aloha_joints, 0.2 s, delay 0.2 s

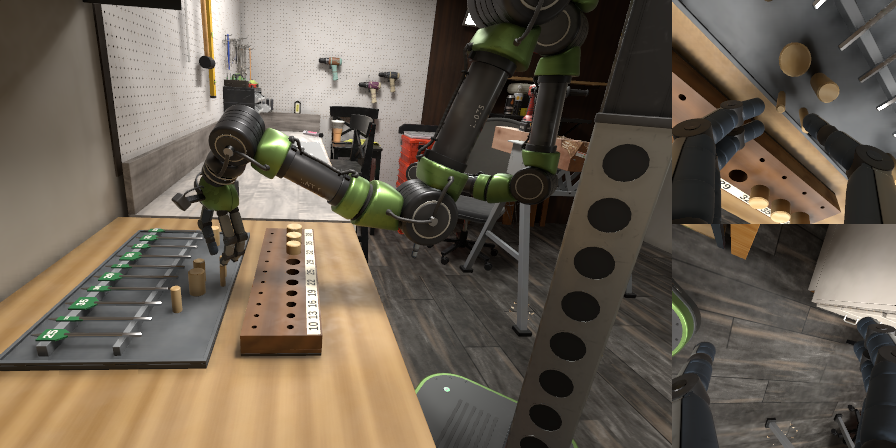R joints 5 -10 101 12 -106 19, 416 -230 691, 37 -5 -93, 84 -41 36, 126, tips 0 -75 146, 12 74 147, -12 74 147. L joints 43 10 107 29 -89 138, 460 504 871, -2 -1 -100, 99 -10 -2, 35, tips 0 26 146, 12 -26 147, -12 -26 147. Torso joints 594. Base. Camera -89 927 1177, 53 -78 -34, -81 -58 6
[0.751, 0.181, 1.862, 0.500, -1.557, 2.414, 0.28, 0.000, 0.026, 0.146, 0.012, -0.026, 0.147, -0.012, -0.026, 0.147, 0.088, -0.181, 1.755, 0.212, -1.849, 0.331, 1.00, 0.000, -0.075, 0.146, 0.012, 0.074, 0.147, -0.012, 0.074, 0.147, 0.594, 0.000, 0.000, 0.000]

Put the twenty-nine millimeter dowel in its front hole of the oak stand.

[0.814, 0.269, 1.718, 0.533, -1.517, 2.338, 0.28, 0.000, 0.026, 0.146, 0.012, -0.026, 0.147, -0.012, -0.026, 0.147, 0.088, -0.181, 1.755, 0.212, -1.849, 0.331, 1.00, 0.000, -0.075, 0.146, 0.012, 0.074, 0.147, -0.012, 0.074, 0.147, 0.594, 0.000, 0.000, 0.000]
